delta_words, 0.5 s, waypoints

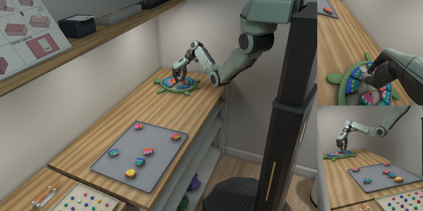R 78 816 1610, -2 100 0, -100 -2 -1, 3, tips 19 40 149, 21 72 150, 8 52 90, -14 48 80. Base. Camera 893, -5 53 84, 100 9 0

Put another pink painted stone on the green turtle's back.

R left 16 up 3 near 51 ccw 4 open 18t500486500i499513500m500500500r500500500 B500500500
